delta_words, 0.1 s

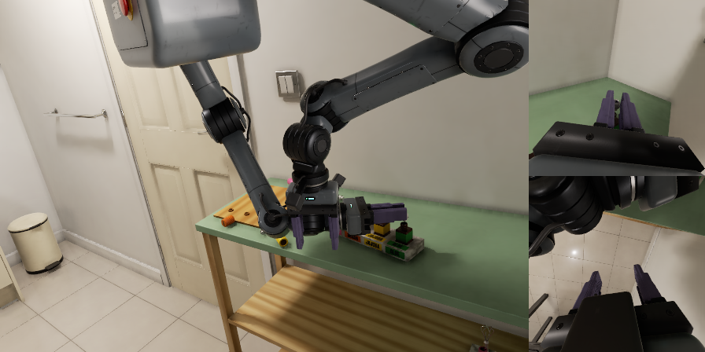R 48 415 677, 0 100 0, 97 0 -26, 60. L 249 432 786, 100 1 -8, -8 0 -100, 14. Base. Camera 538, -5 36 93, 99 14 0

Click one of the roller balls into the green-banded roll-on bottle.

R away 1 tipaway 0 L left 1 down 1 away 2 tipaway 0 close 14 B500500500
